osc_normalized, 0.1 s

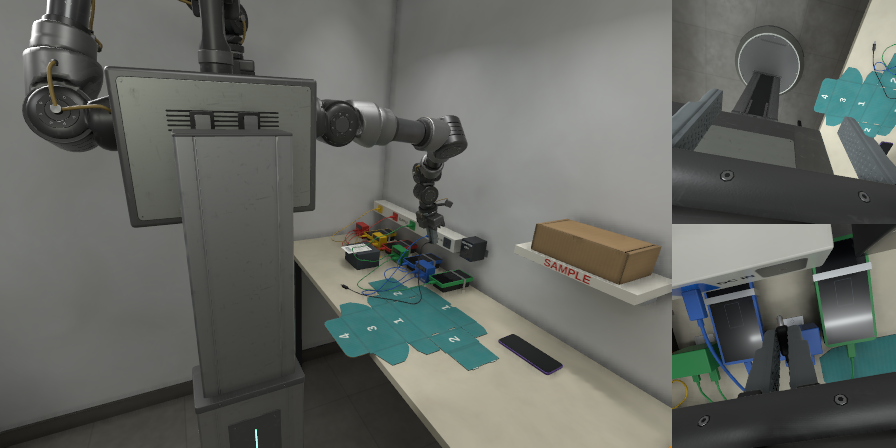R 275 -796 168, 1 -32 -95, -100 -3 0, 10. L 260 -59 639, 0 0 -100, 0 -100 0, 110. Base. Camera -716 80 653, 86 -39 -32, -41 -91 3

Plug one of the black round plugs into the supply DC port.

[0.001, -0.004, -0.002, 0.000, 0.000, 0.000, 0.90, 0.000, 0.000, 0.000, 0.000, 0.000, 0.000, -1.00, 0.000, 0.000, 0.000]
